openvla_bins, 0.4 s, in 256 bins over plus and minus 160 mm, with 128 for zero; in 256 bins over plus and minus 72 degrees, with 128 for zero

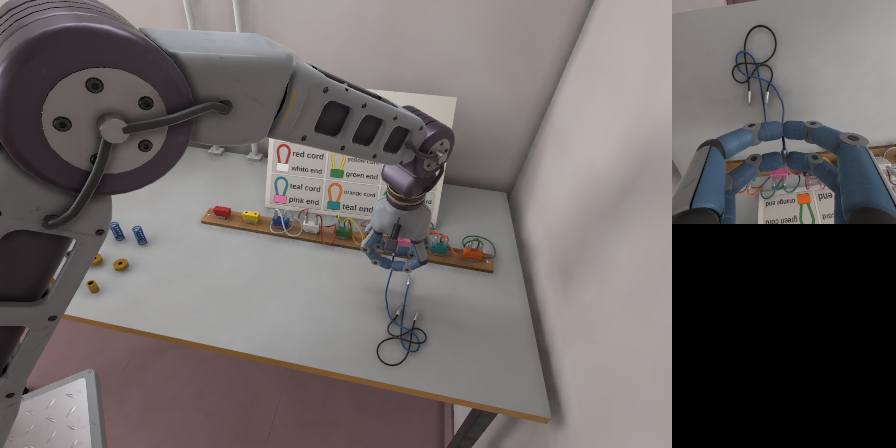R 103 67 695, -2 71 71, -95 -22 20, 0, tips 18 -7 130, 18 6 130, -18 9 131, -18 -9 131. Camera 622, 3 -74 -67

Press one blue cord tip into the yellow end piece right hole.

128 127 127 128 128 128 0 128 128 128 128 128 128 128 128 128 128 128 128
